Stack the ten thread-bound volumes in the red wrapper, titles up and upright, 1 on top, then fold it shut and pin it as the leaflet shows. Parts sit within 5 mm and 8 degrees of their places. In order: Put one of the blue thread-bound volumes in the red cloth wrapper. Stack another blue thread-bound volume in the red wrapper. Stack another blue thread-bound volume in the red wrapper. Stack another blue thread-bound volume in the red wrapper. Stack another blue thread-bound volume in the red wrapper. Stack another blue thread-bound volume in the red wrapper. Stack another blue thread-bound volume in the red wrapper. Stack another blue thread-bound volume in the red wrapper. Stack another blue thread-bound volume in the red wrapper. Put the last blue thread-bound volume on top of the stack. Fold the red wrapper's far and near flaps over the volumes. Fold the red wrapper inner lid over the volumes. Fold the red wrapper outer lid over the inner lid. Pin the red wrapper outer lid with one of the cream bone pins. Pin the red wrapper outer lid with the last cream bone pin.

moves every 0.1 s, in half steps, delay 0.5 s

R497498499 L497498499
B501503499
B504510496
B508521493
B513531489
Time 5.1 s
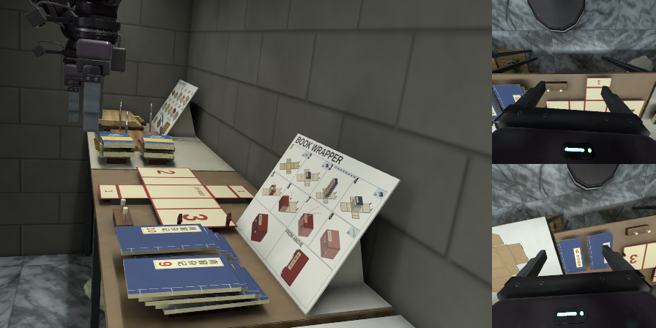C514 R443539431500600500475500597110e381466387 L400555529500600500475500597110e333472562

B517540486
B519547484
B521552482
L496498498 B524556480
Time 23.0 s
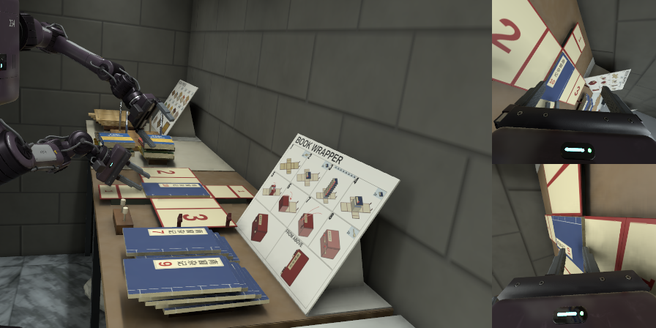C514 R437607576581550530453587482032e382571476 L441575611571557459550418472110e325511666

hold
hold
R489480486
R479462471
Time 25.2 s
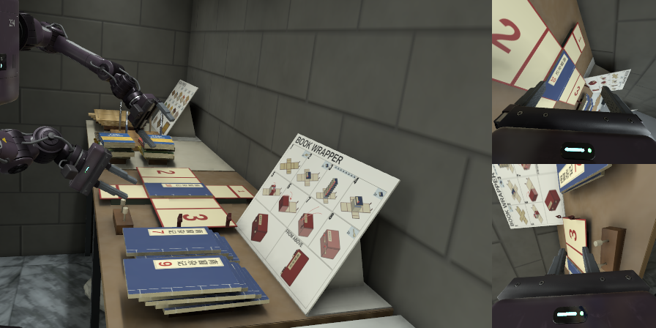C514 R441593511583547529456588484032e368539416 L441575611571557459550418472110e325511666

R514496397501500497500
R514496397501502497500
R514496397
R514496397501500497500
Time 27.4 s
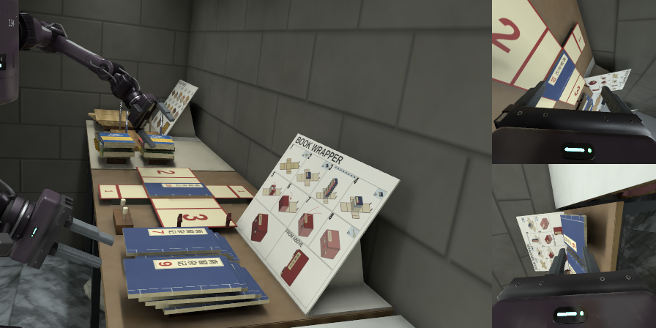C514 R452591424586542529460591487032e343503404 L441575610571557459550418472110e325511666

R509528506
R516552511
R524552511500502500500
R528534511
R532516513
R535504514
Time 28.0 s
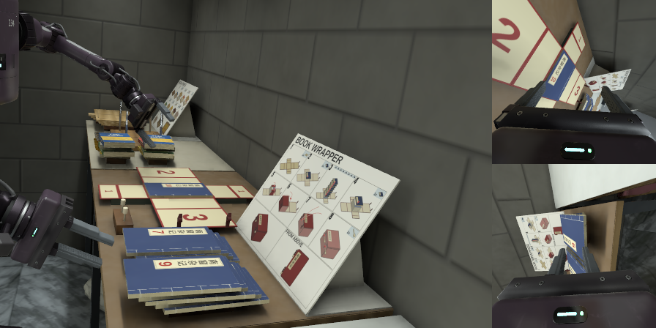C514 R453591424586542529460591487032e344504404 L441575610571557459550418472110e325511666

R527498509
R515496505
R504494502
R499490503
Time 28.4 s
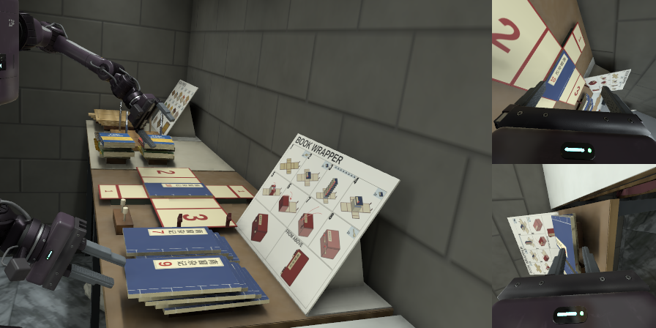C514 R458602426586542529460591487032e350514404 L441575610571557459550418472110e325511666

R497476499502500492500
R497464499505500485490
R497458499506500480500
R498454501507500477500
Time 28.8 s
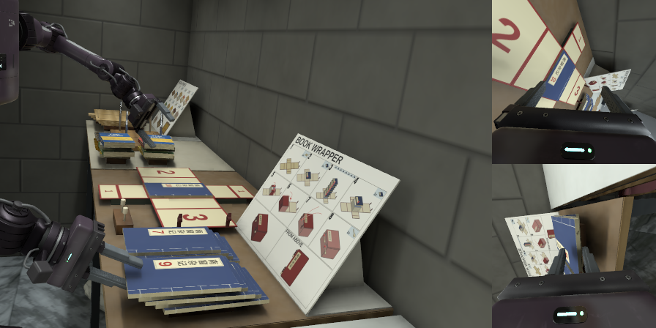C514 R464602428586542528460591487032e353517405 L441575610571557459550418472110e325511666

R498470501505500485500
hold
hold
R498498501502500499478
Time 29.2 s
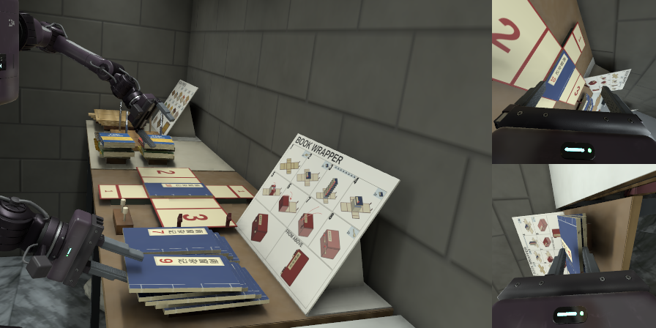C514 R464598428588537529465593488032e352516405 L441575610571557459550418472110e325511666

hold
hold
hold
R497496502
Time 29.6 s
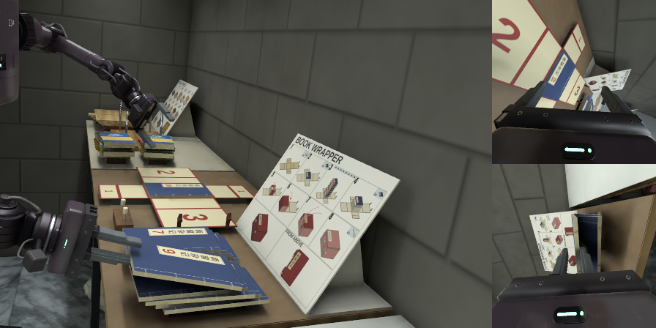C514 R464592428592526530475597492022e351516405 L441575610571557459550418472110e325511666

R496480505
R496464509
R496458509
R495464508
R496478505
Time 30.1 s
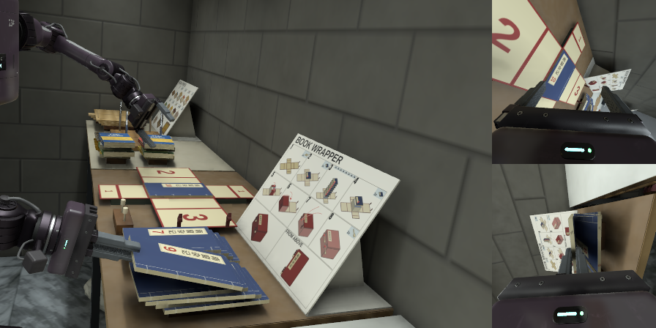C514 R464592428592526530476597492007e351516405 L441575610571557459550418472110e325511666

R498490504
hold
hold
R497498499
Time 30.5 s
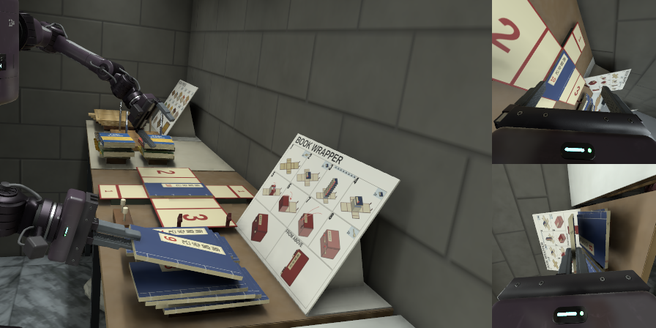C514 R464586430592526530475597492007e349512404 L441575610571557459550418472110e325511666

hold
hold
hold
R494496525
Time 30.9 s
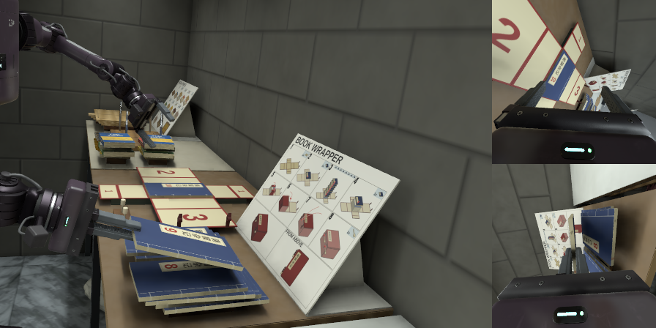C514 R464583431592526530475597492007e348510404 L441575610571557459550418472110e325511666

R490494551
R485494578
R482496596499498498500
R480498604
R480498604
R480498604502498499500
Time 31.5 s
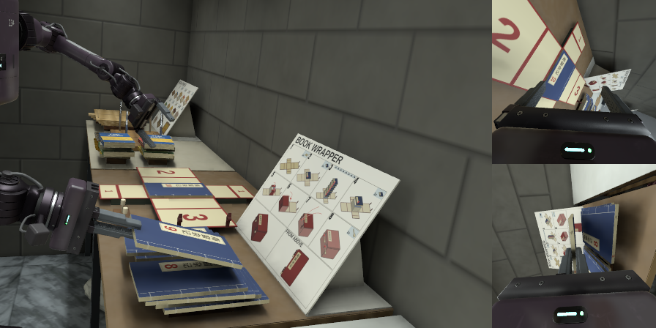C514 R463583434592526530475597492007e348510404 L441575610571557459550418471110e325511666

R478500605
R478500605
R480498604
R480500604
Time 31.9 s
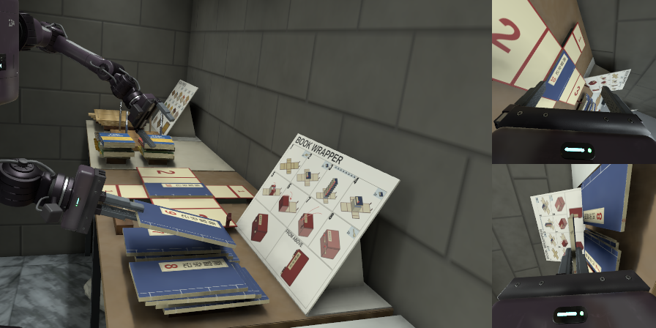C514 R460583455592526530475597491007e349512404 L441575610571557459550418472110e325511666

R480500604502498499500e540564530
R479500603
R480498604
R477502604
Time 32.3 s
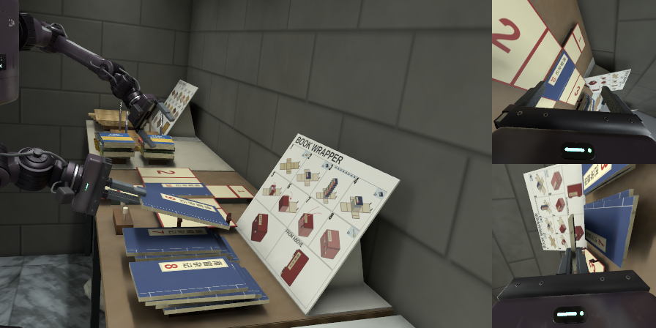C514 R456583479592526531475597492007e354521406 L441575610571557459550418472110e325511666

R479500603499498498500
R479500603e537574574
R479500603e536570584
R479500603e528566591
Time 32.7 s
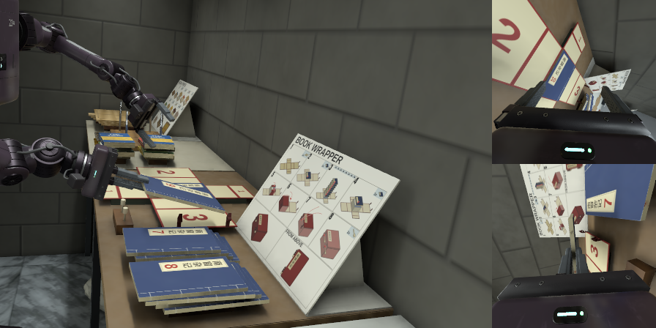C514 R452584502591526531475597492007e362536412 L441575611571557459550418472110e325511666

R479500603502498499500e521560598
R479500603e516552601
R478502601e512544603
R480504600e508534603
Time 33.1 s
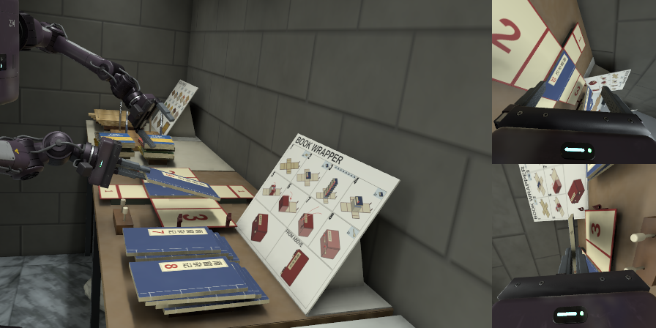C514 R448584526591526532476597491007e370554427 L441575611571557459550418472110e325511666

R479510595e501526600
R480524585e495520590
R484536573
R490536551
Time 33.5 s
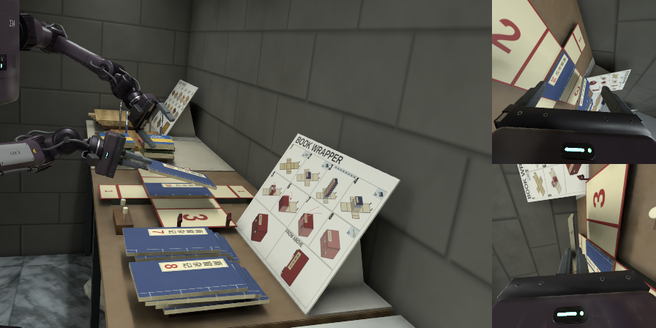C514 R444585549591526533476597491007e375567448 L441575611571557459550418472110e325511666

R491530531
R494518513
R497506502
hold
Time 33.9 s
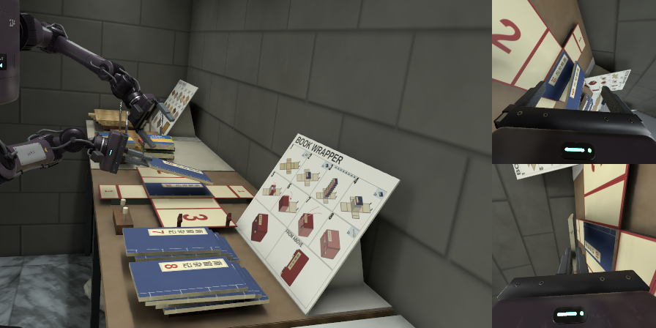C514 R441589570591525533476597491007e376574470 L441575611571557459550418472110e325511666

hold
hold
hold
hold
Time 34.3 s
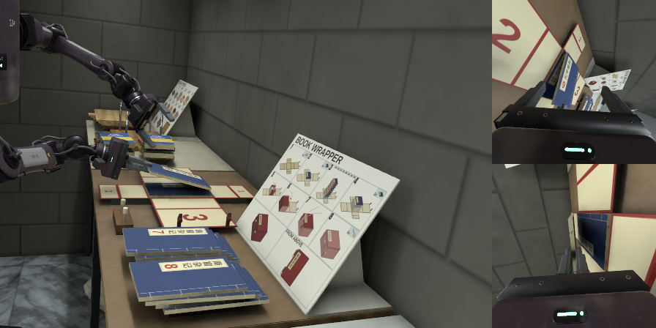C514 R440595577591526533476597491007e374575479 L441575611571557459550418472110e325511666

R499496494
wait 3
R498510501499500498500
R497518502497500499525
R497512502
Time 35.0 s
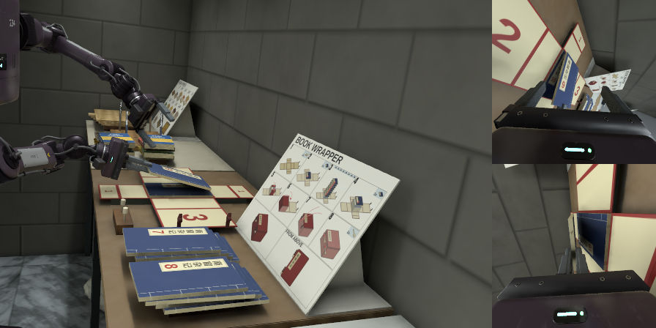C514 R440595577591526533476597491007e374575479 L441575611571557459550418472110e325511666

R497502499
hold
hold
hold
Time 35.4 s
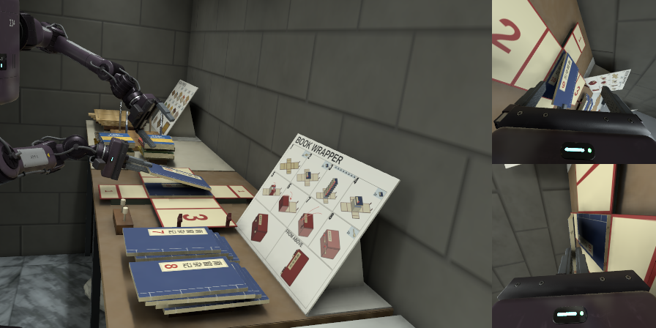C514 R440596577591526533476597491007e373575479 L441575611571557459550418472110e325511666

R499500498499502503500
R499514498497502514500
R499528498493500526500
R496530498491500531500
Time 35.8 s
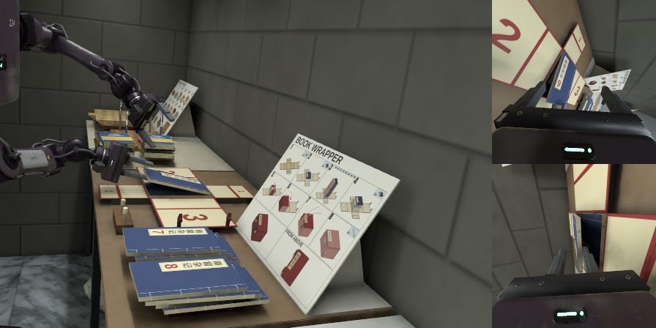C514 R439598577591526533476597490032e373576479 L441575611571557459550418472110e325511666

R492524495490500530500
R486516492493500519500
R480512491
R480508491
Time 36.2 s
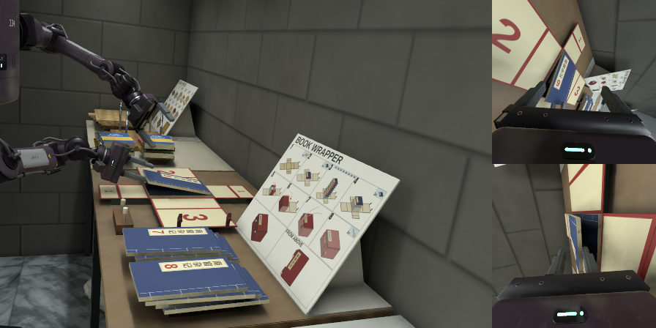C514 R439601577589533531469594488032e373576480 L441575611571557459550418472110e325511666

R487500494
R504498495
R520498497500498500500
R522498501
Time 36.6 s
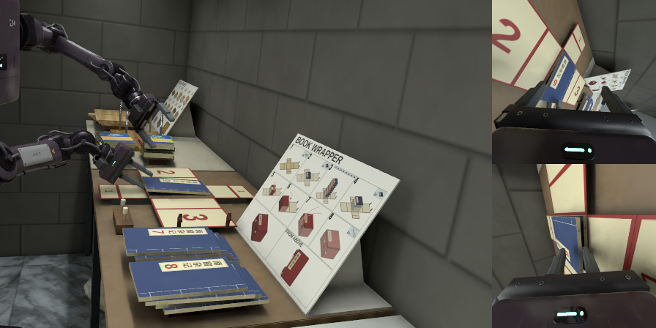C514 R438606576581550529452586483032e372576480 L441575611571557459550418472110e325511666

R513498502
hold
R500498500
hold
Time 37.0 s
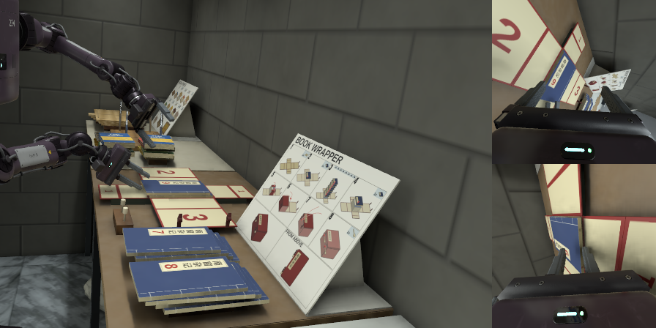C514 R437606575581550529453586483032e371577479 L441575611571557459550418472110e325511666

hold
hold
R489480486e510496486
R478462469
R477450451
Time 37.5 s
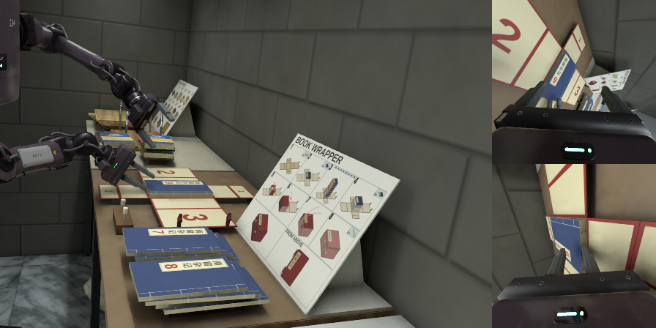C514 R440606576581550529453586483032e372576479 L441575611571557459550418472110e325511666

R479448436501500497500
R488462420
R501478407
R511490401501500497500
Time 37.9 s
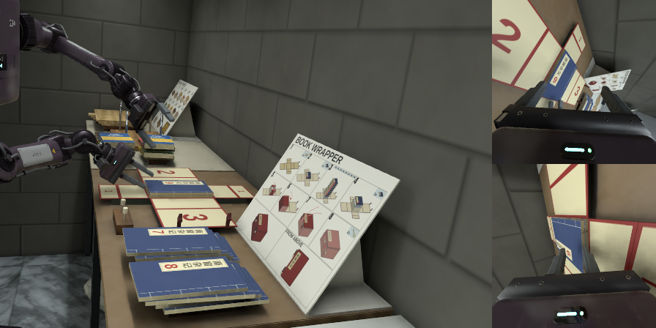C514 R438604574581550530453586483032e372576477 L441575611571557459550418472110e325511666

R515496399
R516498398
R515498399501500497500
R514498397
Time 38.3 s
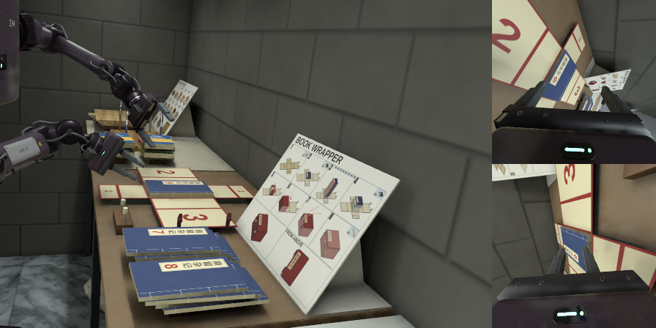C514 R435595559581550530453587483032e374574465 L441575611571557459549418472110e325511666

R515498396502498499500e476418404
R516498398502498499500
R516498398501500497500
R515498399501500497500
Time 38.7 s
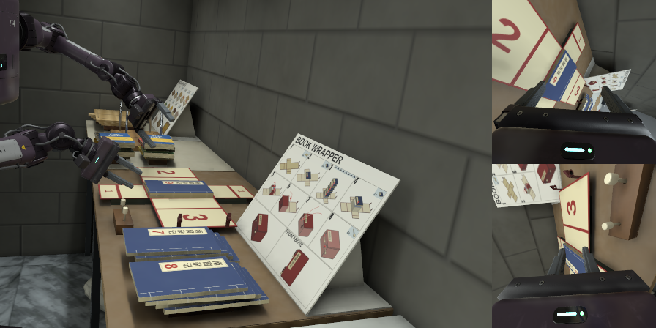C514 R438594536582548530455588483032e368567441 L441575611571557459550418472110e325511666

R515498399
R516498398502498499500
R516498398501498497500
R515500396501500497500
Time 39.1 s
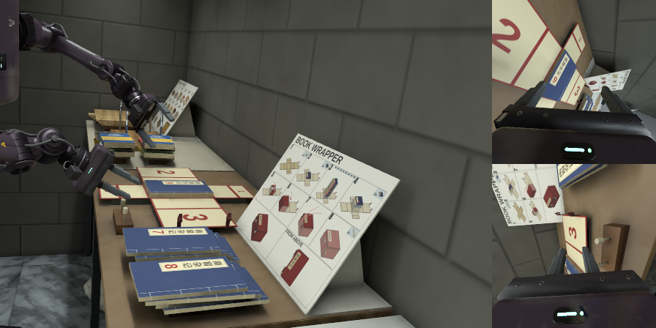C514 R442594514583547531456588483032e362550420 L441575611571557459550418472110e325511666

R516498398
R516498398501500497500
R515498399
R515498399
